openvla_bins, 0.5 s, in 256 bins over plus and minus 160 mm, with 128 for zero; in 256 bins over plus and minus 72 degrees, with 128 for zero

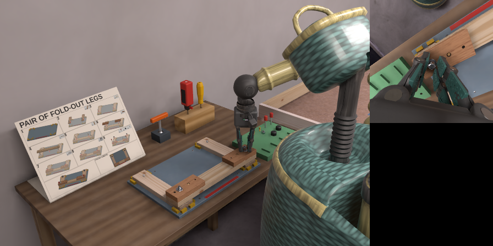R 223 80 1487, 5 89 46, -99 0 11, 20. Camera 862, -5 -89 -46

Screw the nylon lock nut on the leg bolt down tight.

128 128 128 124 67 97 44
